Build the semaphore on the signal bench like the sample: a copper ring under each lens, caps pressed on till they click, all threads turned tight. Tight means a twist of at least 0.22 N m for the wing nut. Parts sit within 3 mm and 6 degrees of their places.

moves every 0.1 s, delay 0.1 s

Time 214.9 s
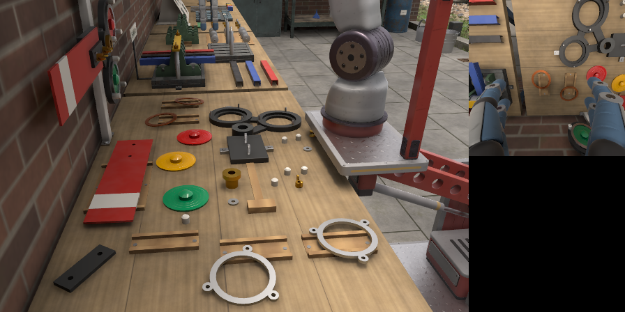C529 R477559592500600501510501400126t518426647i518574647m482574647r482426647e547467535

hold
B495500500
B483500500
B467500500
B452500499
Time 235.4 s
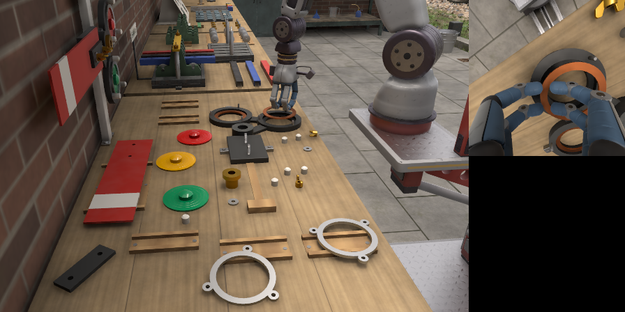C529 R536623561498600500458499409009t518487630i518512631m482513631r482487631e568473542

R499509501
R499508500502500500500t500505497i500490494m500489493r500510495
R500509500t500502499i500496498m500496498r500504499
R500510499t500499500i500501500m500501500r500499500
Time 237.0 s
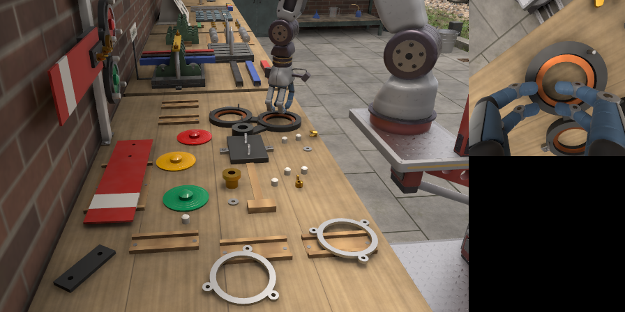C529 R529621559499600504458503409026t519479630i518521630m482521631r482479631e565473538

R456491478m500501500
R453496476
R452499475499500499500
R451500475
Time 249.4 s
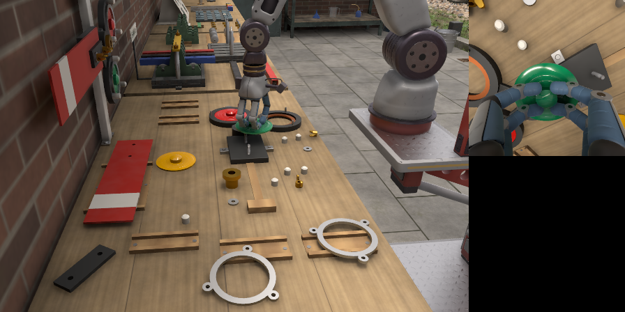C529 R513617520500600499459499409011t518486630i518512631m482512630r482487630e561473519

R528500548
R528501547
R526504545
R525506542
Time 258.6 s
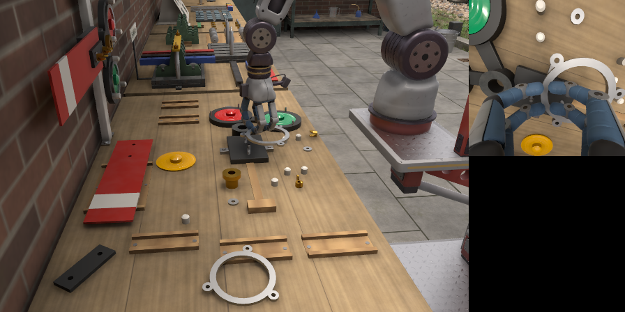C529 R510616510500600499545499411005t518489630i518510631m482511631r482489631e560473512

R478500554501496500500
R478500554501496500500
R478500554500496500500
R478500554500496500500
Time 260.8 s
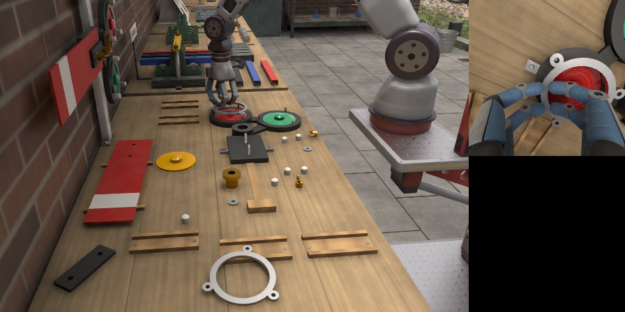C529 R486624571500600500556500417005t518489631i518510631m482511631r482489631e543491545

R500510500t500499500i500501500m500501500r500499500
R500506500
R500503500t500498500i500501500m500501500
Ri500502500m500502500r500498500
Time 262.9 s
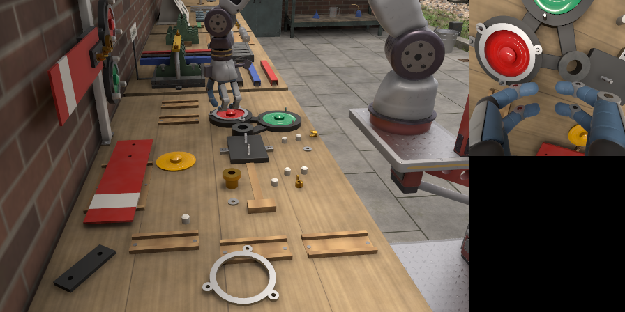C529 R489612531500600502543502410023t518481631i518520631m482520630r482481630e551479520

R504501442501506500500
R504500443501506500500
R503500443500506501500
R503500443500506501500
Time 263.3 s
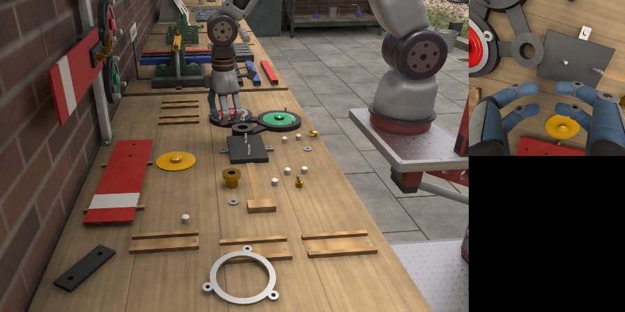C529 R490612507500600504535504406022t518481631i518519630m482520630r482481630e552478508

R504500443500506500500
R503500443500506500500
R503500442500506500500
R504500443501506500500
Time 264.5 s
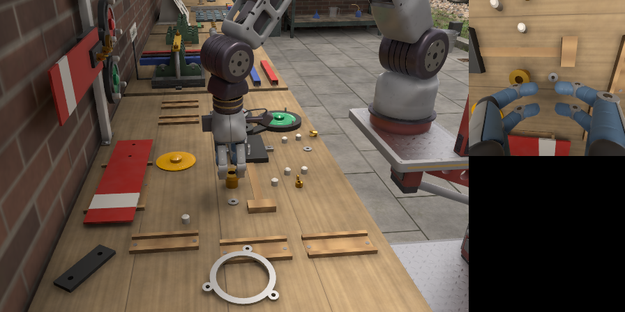C529 R494612437499600507510508401022t518481631i518519630m482520630r482481630e553488471

R504501443500506500500
R504501443500506500500
R503501443500506501500
R503500442501506501500
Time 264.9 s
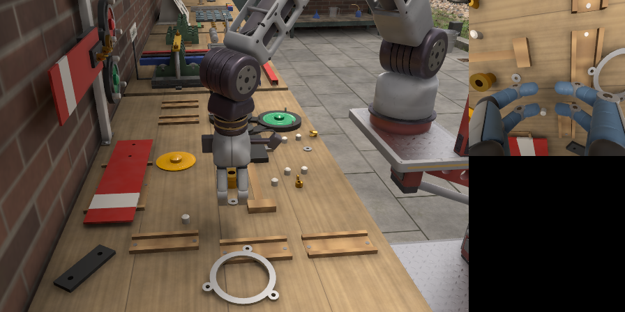C529 R496612413500600508501508400022t518481631i518519630m482520630r482481630e553496459

R503501442501506501500
R503502443500506501500
R503505445500506501500
R503509447500506500500
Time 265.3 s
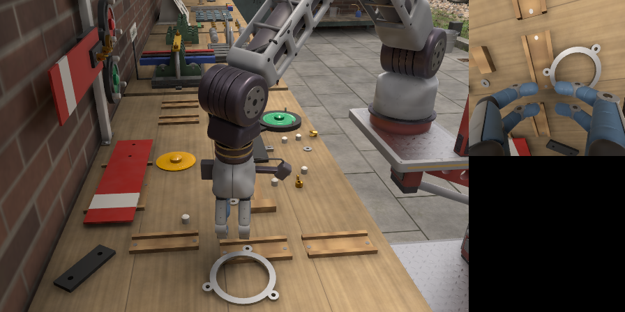C529 R497612390499600509492509401022t518481631i518519630m482520630r482481630e553509446

R503518452500505500500
R503523459500504501500
R502525473
R501521485500501501500
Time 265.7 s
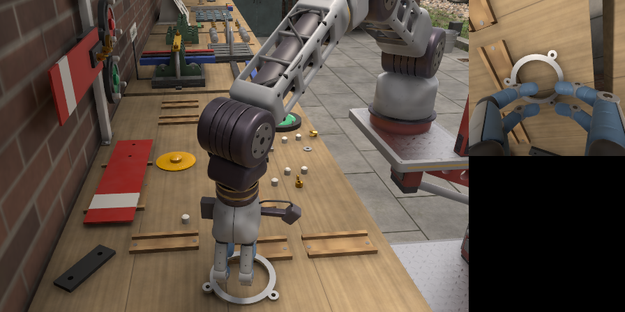C529 R498620371499599510485510402022t518481631i518519630m482520630r482481630e552526435

R499513495
hold
hold
hold
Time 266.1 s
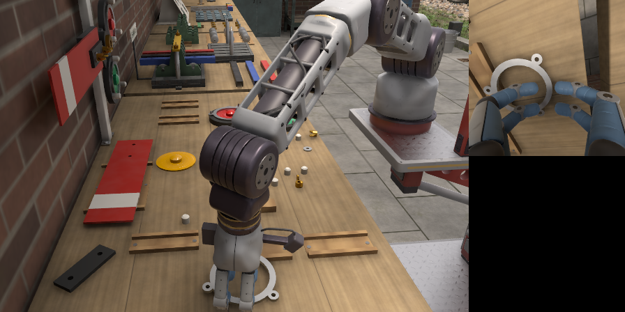C529 R498624369499599510485510402022t518481631i518519630m482520630r482481630e552529434

R500507501
R500515502
R500517502
R500512501t500502500i500498500m500498500r500501500
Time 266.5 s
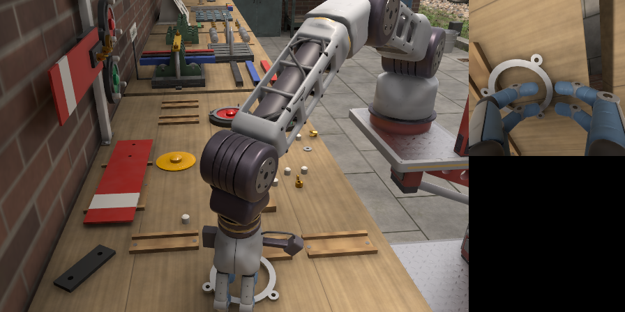C529 R498628369499599510485510402022t518481631i518519630m482520630r482481630e551531433

R500508500t500505500i500495500m500495500r500505500
hold
Rt500504500i500495500m500495500r500505500
Rt501503500i500495500m500495500r500505500
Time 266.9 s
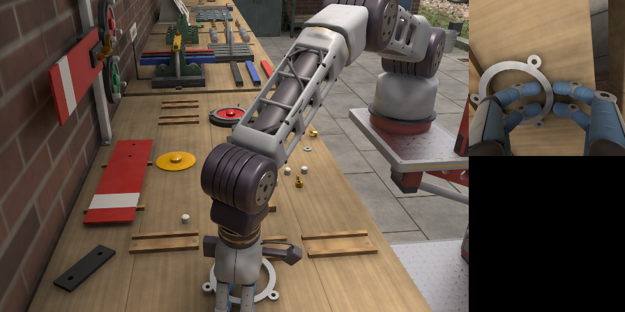C529 R498631370499599510485510402014t518485630i518515630m482515630r482485630e551532433

Ri500495500m500495500r500505500
Rt500503500i500495500m500495500r500505500
Rt500503500i500495500m500495500r500505500
Rt500499500i500499500m500499500r500501500
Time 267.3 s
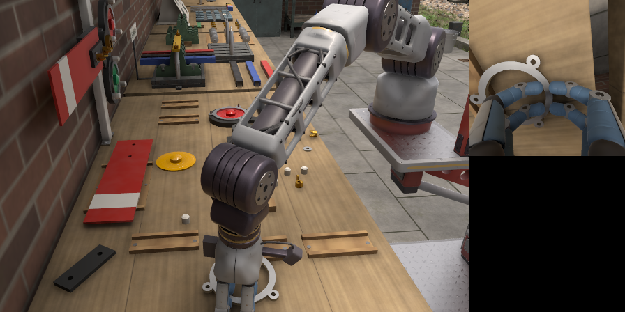C529 R498631369499599510485510402006t518488631i518510631m482511631r482489631e551532433

R500501500t500502498i500495497m500495497r500505497
Rt500504496i500492494m500492494r500509494
Rt500506496i500489493m500489493r500511493
hold
R500501500
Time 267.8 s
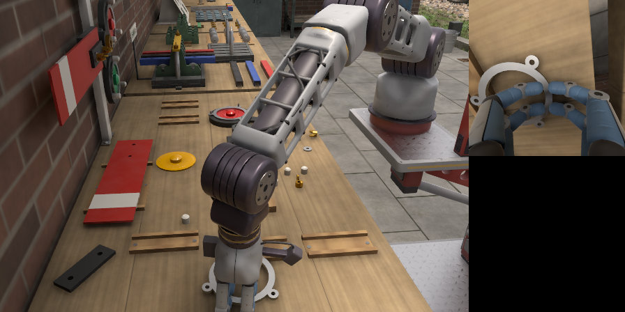C529 R498631369499599510485510402006t519488630i518510631m482511631r482489631e551532433

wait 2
R501492502
R501482505
R502472515499501500500
R504469527
R507473540500502500500
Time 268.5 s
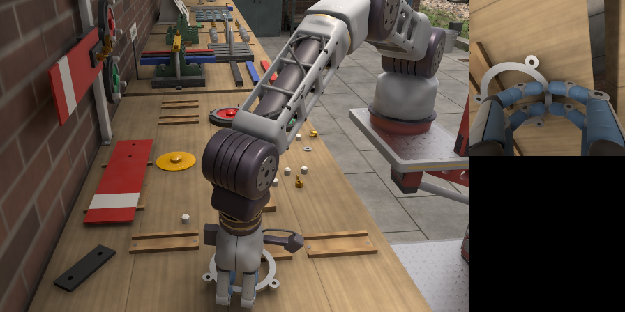C529 R499623373499600509484509402006t519488631i518510631m482510631r482489631e552520438

R508482548500502500500
R509491554499503499500
R509495557499503499500
R510498557500503500500
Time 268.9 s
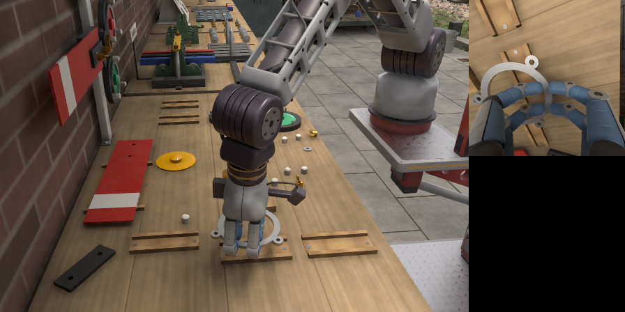C529 R502617393499600508481508402006t519488631i518510631m482510631r482489631e555502450

R510498557500503500500
R509499557500503500500
R509500558499503500500
R510500557
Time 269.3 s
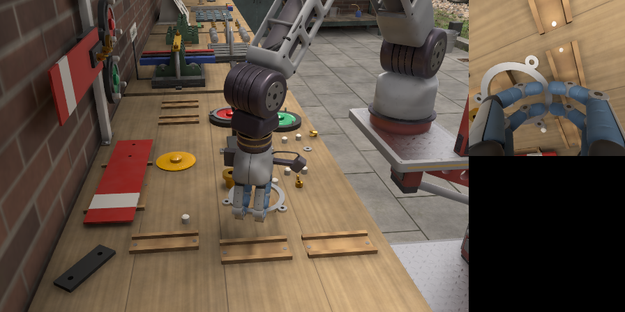C529 R506617417499600507477507403006t519488631i518510631m482510631r482489631e557490463

R510499557500503500500
R509499557500503499500
R509499558499503499500
R510500557499503500500
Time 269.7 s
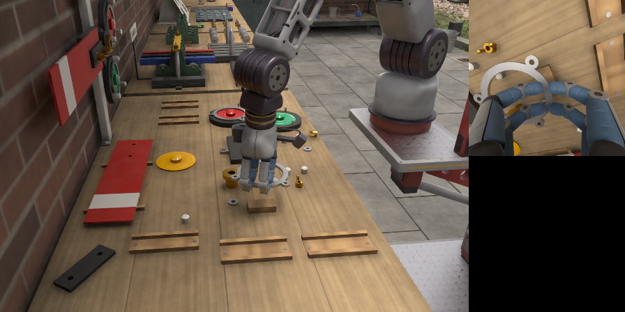C529 R510616440500600505473505404006t519488631i518510631m482510631r482489631e559482475

R510500557500503500500
R510500557500503500500
R509499557500503500500
R510499557500503500500
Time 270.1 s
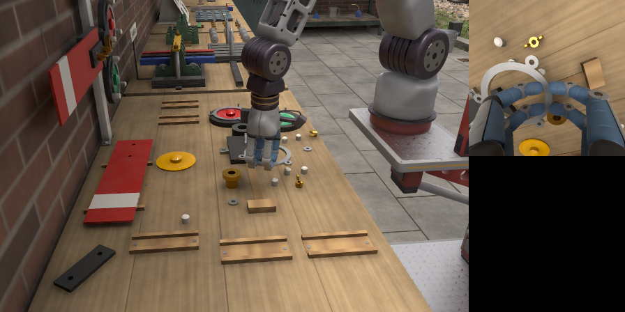C529 R514617463500600504469504405006t519488631i518510631m482510631r482489631e561476488

R509500557500502500500
R510500557499502500500
R510500557499503500500
R510499557500503500500
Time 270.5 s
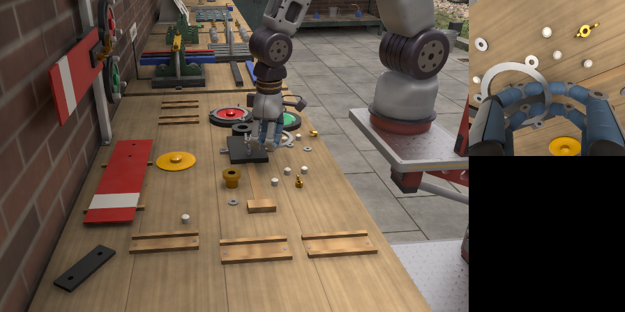C529 R518617487500600502466502406006t519487631i518510631m482510631r482489631e563472501

R509500557500503499500
R509500557500503499500
R509500556500503500500
R509500555500503500500
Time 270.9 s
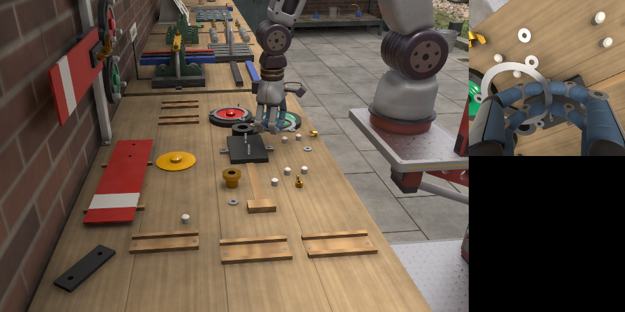C529 R522617510500600501462501407006t519487631i518510631m482510631r482489631e565470513

R509502555500503500500t500507496i500490495m500490495
R509505554500502500500
R508508549500502500500
R506511537500502500500
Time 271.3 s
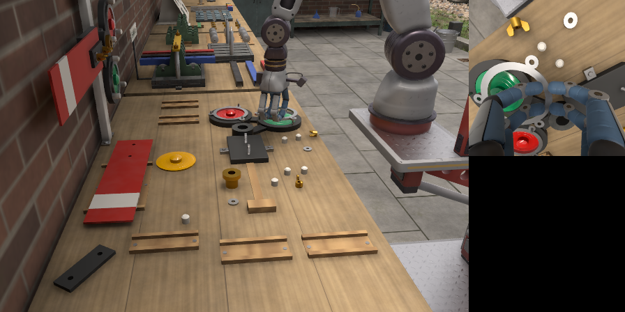C529 R526618532500600500459500409006t519488631i518510631m482511631r482489631e565471525

R503511523
R501507512
R500504506
hold
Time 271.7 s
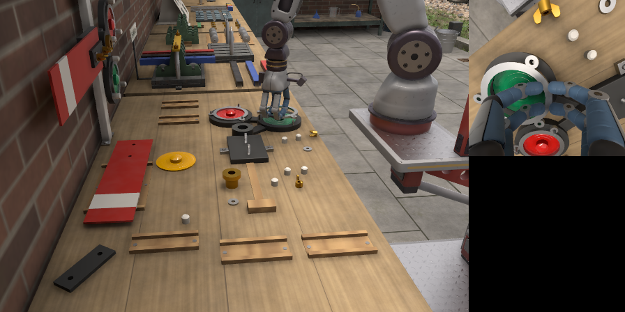C529 R527622541500600500458500409006t519488631i518510631m482511631r482489631e563473530

hold
hold
hold
R499500499502502498500
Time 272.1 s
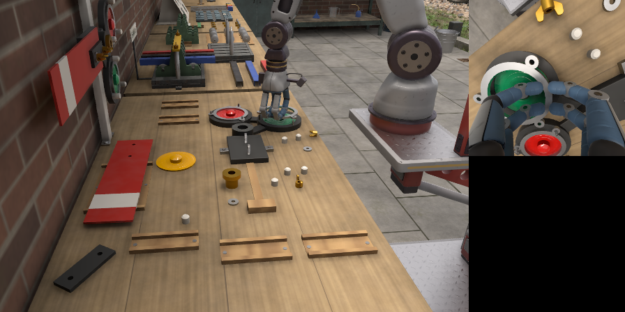C529 R527622542500600500458500409006t519488631i518510631m482511631r482489631e563473530

R498500498503503497500
R499502498503502498500
R500505499
R500508500
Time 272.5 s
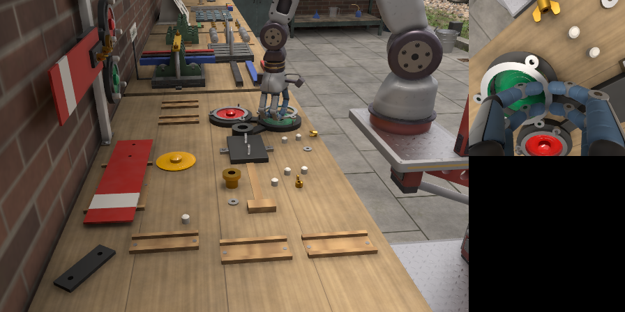C529 R527623541502600503455504411006t519488631i518510631m482511631r482489631e561474529

R500510500t500505496i500493496m500492496r500509495
R500509500t500502499i500497499m500497499r500503499
R500508500t500499500i500501500m500501500r500499500
R500505500
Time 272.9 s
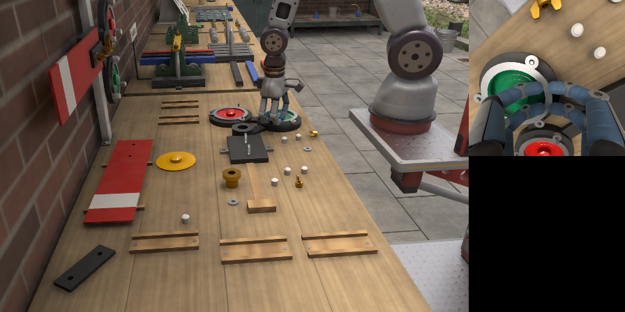C529 R526626541502600503455504411006t519487631i518510631m482510631r482489631e557476530

Rt500498500r500499500
Ri500502500m500502500r500498500
Rt500497500i500505500m500504500r500496500
Ri500506500m500505500r500496500
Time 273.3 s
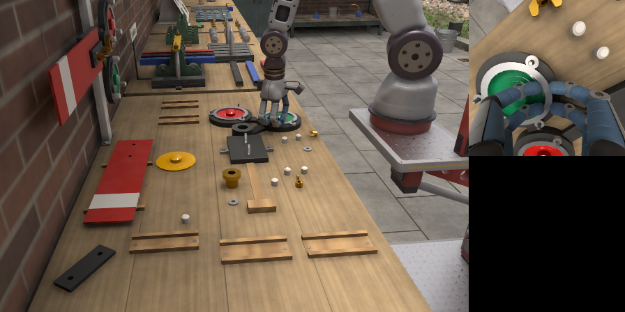C529 R526627541502600503455504411011t519485631i518512631m482513631r482487631e557476530

Rm500503500
R500499500i500502500
R500492498
R500484493m500501500
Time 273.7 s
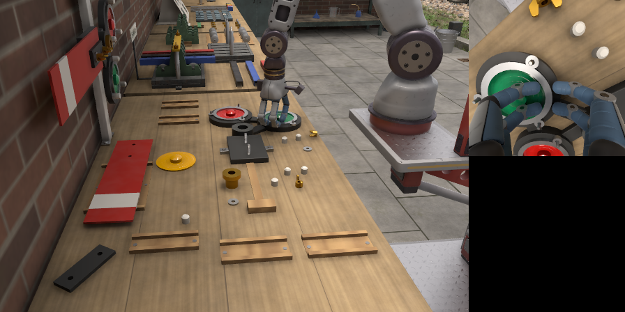C529 R526626541502600503455504411017t519483631i518516631m482516631r482484631e558476529

R500479481t500496499i500504499m500504499r500496499
R499480468m500505499
R499485456499501500500t500497500m500504500
R499491450i500502500r500498500
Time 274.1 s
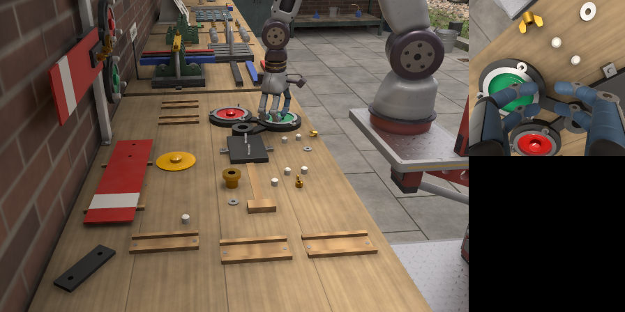C529 R526618529502600503455504411024t519480630i518520630m482520630r482481630e565471521

R499496446499500501500
R499498444
R499499444498500501500
R499500444
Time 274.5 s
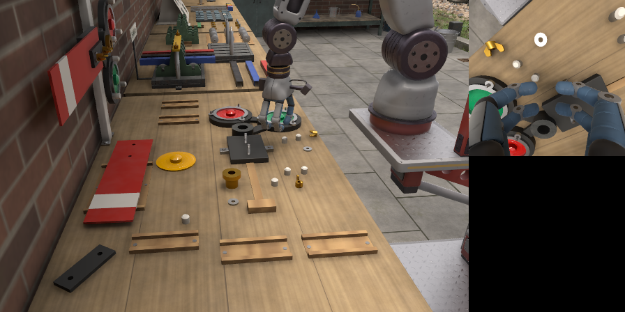C529 R526617507501600502455503411025t519479631i518520630m482521631r482480631e566470509

R499502444
R498504445
R498507448498500500500
R499511453
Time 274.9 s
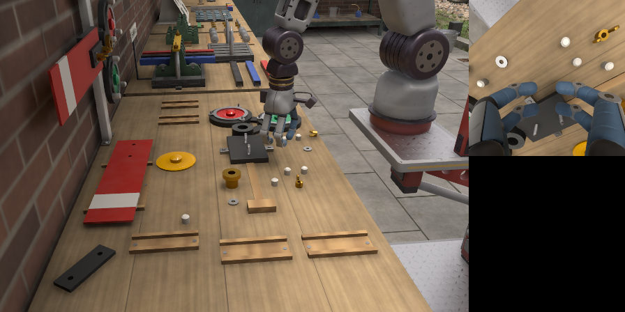C529 R525619484501600501455502411025t519479631i518520630m482521631r482480631e565472497

R499514465
R500514478499500501500
R500509490
hold
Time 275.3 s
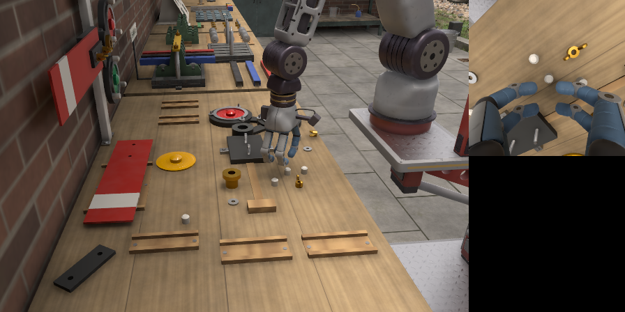C529 R525624473500600500455500411025t519479631i518521630m482521631r482480631e561475490

hold
hold
hold
R500510500
R499519500t500503500i500499500m500498500r500502500
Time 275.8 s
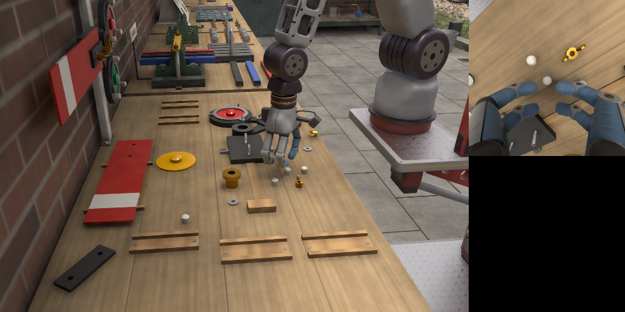C529 R525624473500600500455500411025t519479631i518521630m482521631r482480631e560476490

R499522500t500506500i500495500m500495500r500505500
R500516500m500495500
Rt500504500i500495500m500495500r500505500
R500503500i500495500m500495500r500505500
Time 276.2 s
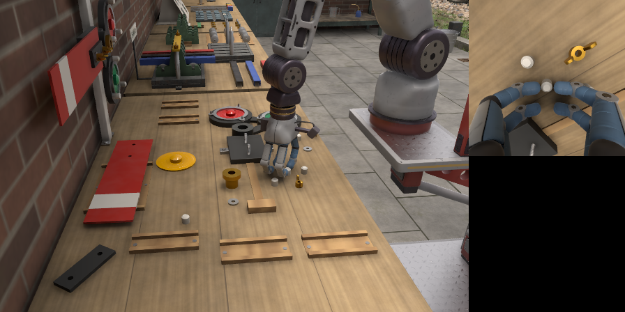C529 R525631473500600500455500411015t519485631i518516630m482516631r482484631e554480487

Rt500499500i500495500m500495500
Rt500500498i500497498m500497498r500502498
Rt500503497i500494496m500495496r500505496
Rt500506496i500492495m500493495r500508495
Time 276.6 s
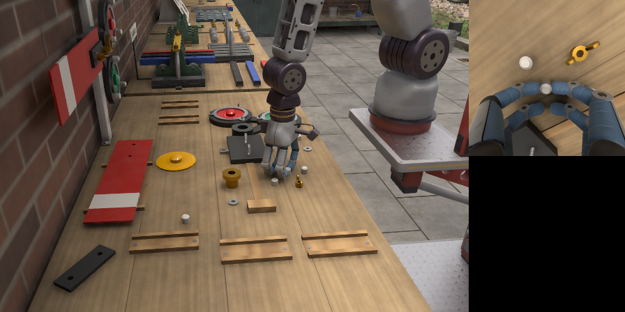C529 R525632473500600500455500411012t519485630i518513630m482510629r482489629e554480487

R500498500r500506497
R499491501t500507497i500491496m500495498r500505498
R498482504t500507498m500496499r500504499
R492473513t500507498i500490496m500496499
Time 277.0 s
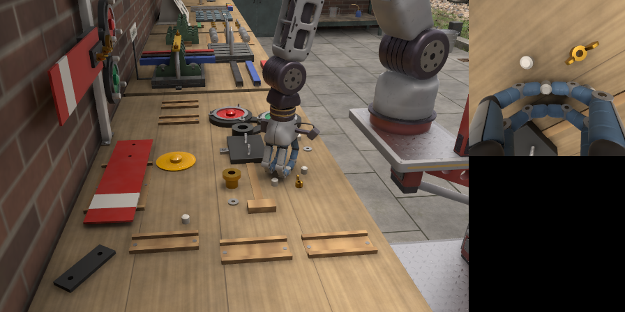C529 R525629474500600500455500411011t519486629i518513629m482506627r482494627e557478489

R485471524
R478476535500499500500
R474484541
R471492546
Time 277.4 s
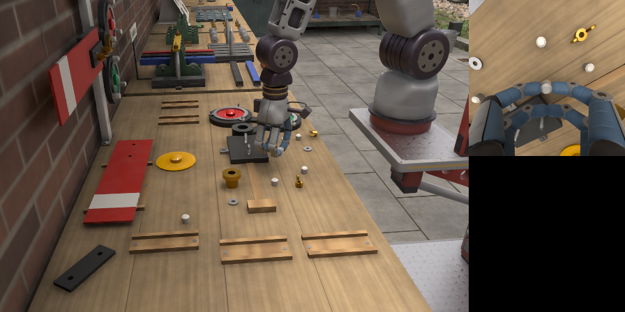C529 R518619484500600499455499410011t519487630i518513630m482506627r482494627e561473500

R471496548
R470499549t500506497i500490495m500497499r500503499
R470500549500499500500t500505497
R469501549i500491495
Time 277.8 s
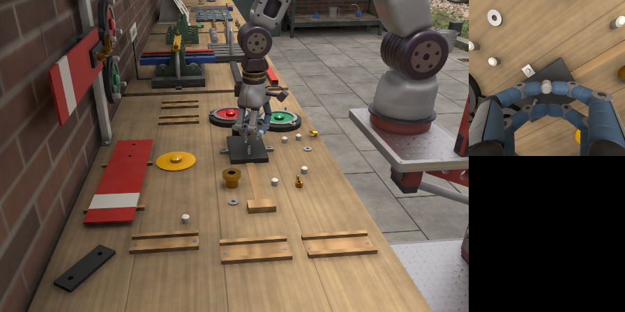C529 R506617504500600499456499410011t519486630i518513630m482506628r482494628e555476510

R470501549501499500500m500498499
R470500549t500505498i500491496r500502499
R470500549
R470500549500499500500
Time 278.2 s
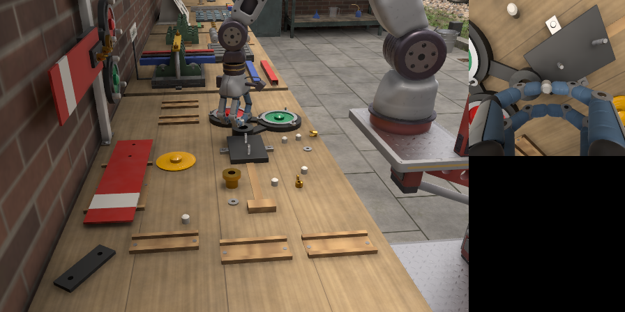C529 R494617524501600500457500410011t519486630i518513630m482506628r482494628e549480521

R469501549i500492496
R470501549m500499499
R470502548t500505497i500493496r500501499
R471503546
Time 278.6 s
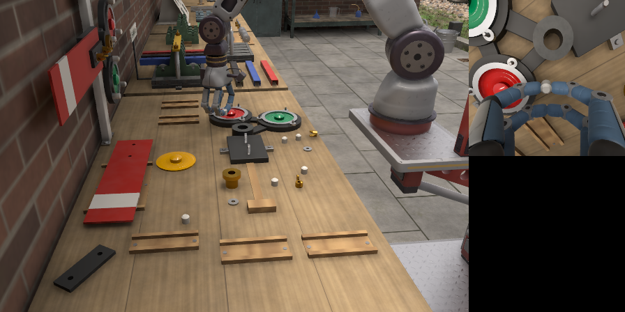C529 R482618544501600499458500409011t519486631i518513631m482507628r482494628e543487531

R473505543501499501500
R480506533
R487507522t500506497i500491495m500497499r500503499
R493505511500500500500
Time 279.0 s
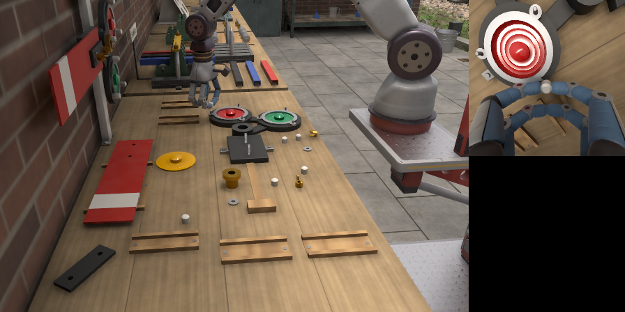C529 R472620560500600500459500409011t519486631i518513630m482507628r482493628e537494539

R496503506
hold
hold
hold
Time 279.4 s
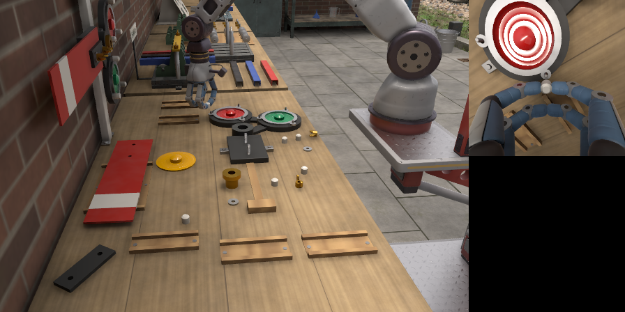C529 R471621563500600500459500409011t519486631i518513630m482506628r482494628e536495540

Rt500505498i500492496m500498499r500502499
hold
R502501499m500499499r500501499
R505502498t500504497
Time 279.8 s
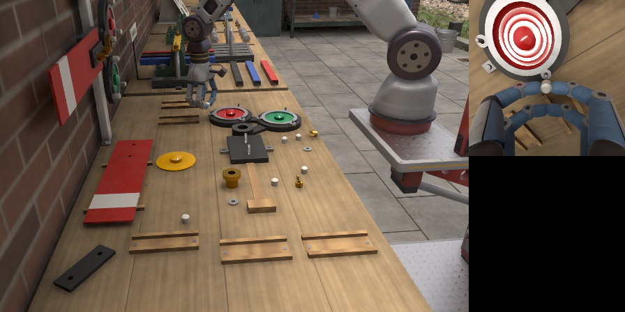C529 R471621562500600500459500409011t519486631i518513630m482507628r482493628e537495540

R506503497i500493496
R505502498t500505497
R504503498t499506497i500491496m500497499r500503499
R502505499t499507497i500490495m500496498r500504498
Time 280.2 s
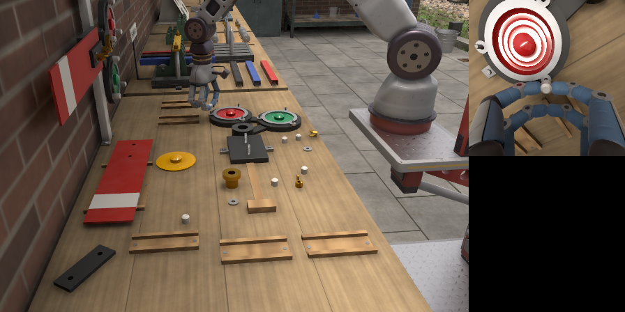C529 R473622561500600500459500409011t519486630i518513630m482507628r482493628e537494539

R500508500t500503498i500495497m500498499r500502499
R500509501t501500500i500499500m500501500r500499500
R500507500t500499500i500501500
Rt500499500m500501500r500499500
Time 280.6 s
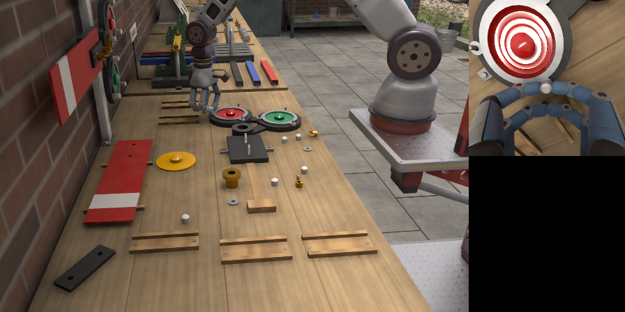C529 R473625561500600500459500409013t519485631i518514631m482507628r482493628e536496540

R500501500t500499500i500501500m500501500r500499500
Rt500498500i500501500m500502500r500498500
Rt500495499i500505499m500506500r500494500
Rt500496500i500505500m500508502r500492502
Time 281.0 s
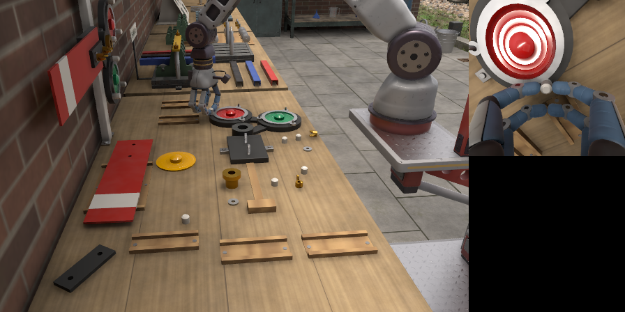C529 R473625561500600500459500409018t519482631i518516630m482510628r482490628e536496540

Rt500499500i500503500m500508502r500492502
hold
R500497500m500503501r500497501
R500491500
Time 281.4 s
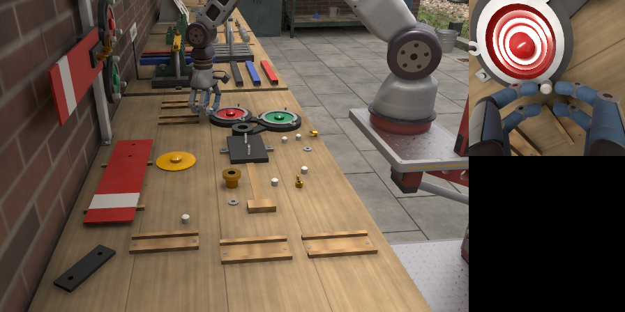C529 R473625561500600500459500409022t519481631i518519630m482517630r482483630e536496540

R500487500t500506500i500497500m500497501r500503501
R500487500i500495500m500496500r500504500
R500491500t500505500m500495500r500505500
R500495500t500503500i500495500m500495500r500505500
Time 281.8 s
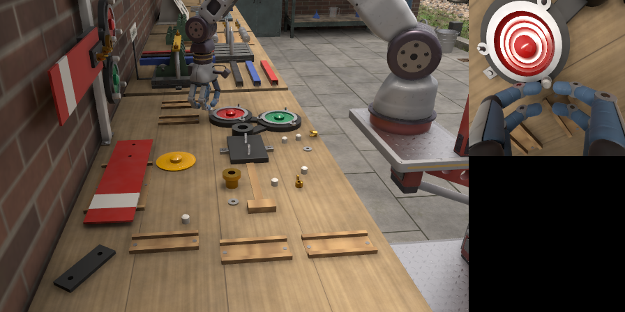C529 R473620561500600500459500409012t519487630i518515630m482514630r482486630e538493539

Rt500503500i500495500m500495500r500505500
R500501500t500503500i500495500m500495500r500505500
R500503500t500503500i500495500m500495500r500505500
R500505500t500504500i500495500m500495500r500505500
